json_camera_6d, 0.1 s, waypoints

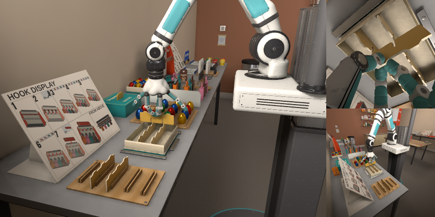R -26 19 1069, 1 93 36, -29 35 -89, 1, tips 0 -4 145, 112 -36 129, 6 9 144, -6 9 144, -112 -36 129. Base. Camera 467, 1 -95 -32
{"arm": {"position": [-0.026, 0.019, 1.069], "rotation": [0.956, 0.094, -0.276, -0.292, 0.351, -0.890], "gripper": 0.001, "thumb": [0.000, -0.004, 0.145], "index": [0.112, -0.036, 0.129], "middle": [0.006, 0.009, 0.144], "ring": [-0.006, 0.009, 0.144], "little": [-0.112, -0.036, 0.129]}, "base": [0.000, 0.000, 0.000]}

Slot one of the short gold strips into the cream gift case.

{"arm": {"position": [-0.025, 0.041, 1.076], "rotation": [0.956, 0.095, -0.278, -0.294, 0.351, -0.889], "gripper": 0.002, "thumb": [0.000, 0.017, 0.129], "index": [0.111, -0.036, 0.129], "middle": [-0.003, -0.004, 0.134], "ring": [0.003, -0.004, 0.135], "little": [-0.111, -0.036, 0.129]}, "base": [0.000, 0.000, 0.000]}
